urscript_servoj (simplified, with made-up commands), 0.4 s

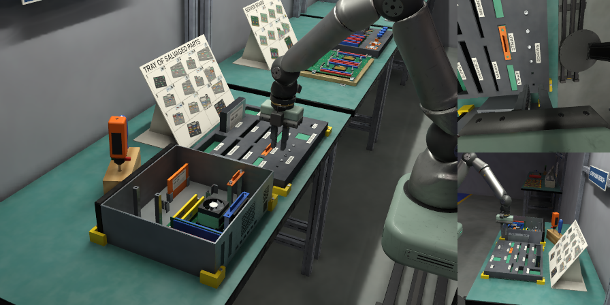R joints -33 26 -40 118 24 44 69, 475 -7 122, 0 0 -100, -100 3 0, 18. Torso joints 501. Base. Camera 92 1221 800, 35 -80 -49, -91 -42 3
servoj([-0.5717, 0.4541, -0.7041, 2.0646, 0.4225, 0.7638, 1.2054])
rq_move(214)
set_torso([0.501])
set_base([0.000, 0.000, 0.0000])

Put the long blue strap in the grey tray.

servoj([-0.8047, 0.4459, -0.7216, 2.0146, 0.4009, 0.8218, 1.4513])
